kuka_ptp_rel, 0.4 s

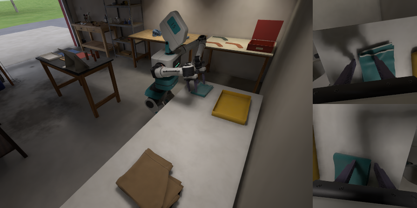R joints 106 13 -102 126 -95 81 33, 330 -22 38, 25 -4 -97, -95 16 -26, 64. L joints 120 45 -121 138 -98 67 172, 362 160 38, 25 -3 -97, 95 -17 25, 64. Torso joints 262. Base. Camera 644 -1311 872, -40 69 -61, 88 46 -5

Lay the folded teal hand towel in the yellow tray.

R: PTP_REL {A1 -1.61, A2 -0.53, A3 -2.04, A4 -0.17, A5 -2.63, A6 -1.04, A7 0.84}
L: PTP_REL {A1 -10.88, A2 2.09, A3 7.65, A4 -0.18, A5 -5.53, A6 5.61, A7 0.24}
